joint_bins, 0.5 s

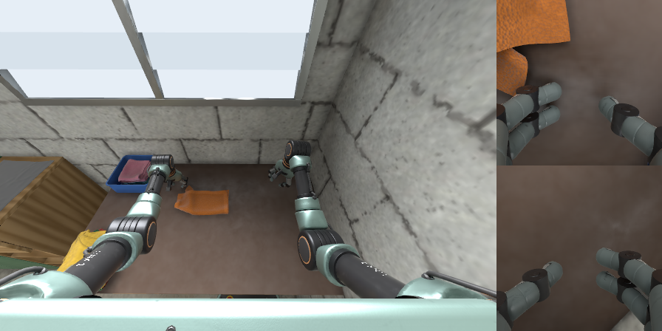R joints 27 -8 79 2 -99 -41, 578 -136 117, 10 17 -98, 70 69 19, 29, tips 0 -24 146, 12 23 147, -12 23 147. L joints 33 12 50 5 -71 -97, 624 378 23, 20 11 -97, -1 99 11, 33, tips 0 26 146, 12 -24 146, -12 -25 147. Torso joints 851. Base. Head 0 50. Camera 132 1 768, 64 0 -77, 0 -100 0

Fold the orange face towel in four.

128 128 128 128 128 128 60 128 128 128 128 128 128 128 128 128 126 133 139 141 116 121 65 128 127 128 128 129 128 128 129 128 128 128 128 128 128 128
